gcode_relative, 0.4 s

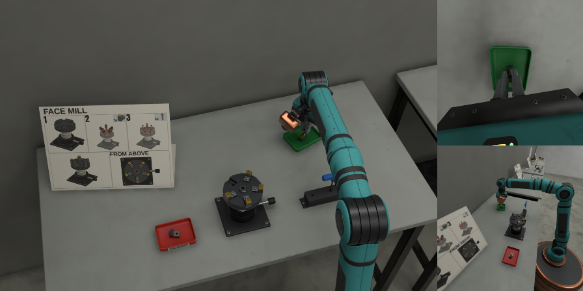R 764 148 933, -1 0 -100, -60 -80 0, 9. Camera -487 310 2374, 62 8 -78, 10 -99 -2

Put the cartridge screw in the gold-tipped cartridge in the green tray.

G91 G1 X-0.5 Y0.3 Z-7.5 A0.0 B0.0 C0.0 S0.0
